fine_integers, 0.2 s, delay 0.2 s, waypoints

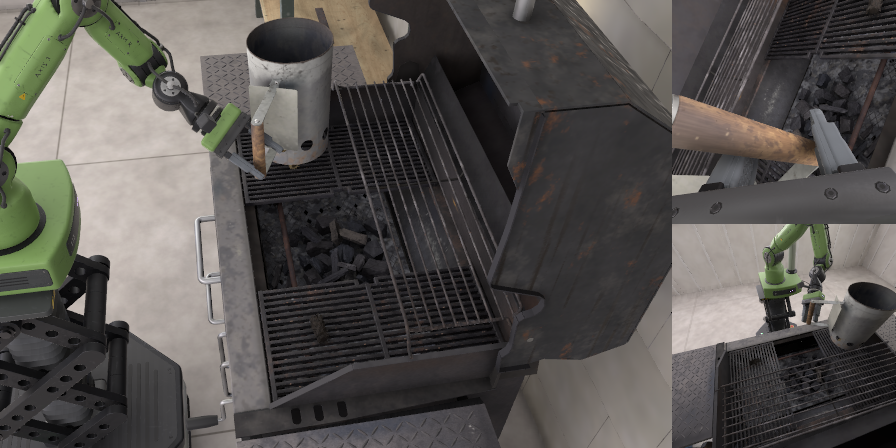R 516 50 988, 75 -43 -50, -66 -53 -54, 52. Camera 429 -985 1888, 15 68 -72, 98 -18 3
51640,4990,98810,-22045,14843,-15312,5204

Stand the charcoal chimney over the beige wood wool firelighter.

52261,4596,94826,-21535,14871,-15248,4559
